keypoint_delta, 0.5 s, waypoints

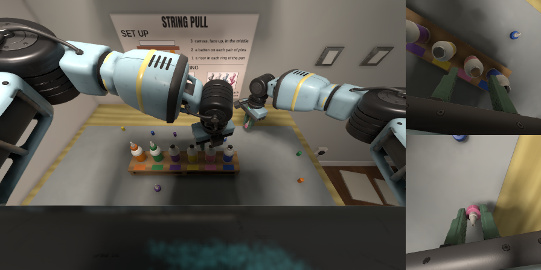R 218 477 461, -1 100 0, -42 0 91, 23. L 27 380 274, -1 98 19, 95 -5 30, 51. Base. Head 0 50. Camera 1408, 0 77 64, 100 0 0

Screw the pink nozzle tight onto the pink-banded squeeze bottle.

R415454450519501529482500473 L492522436502454586497458611 B500500500
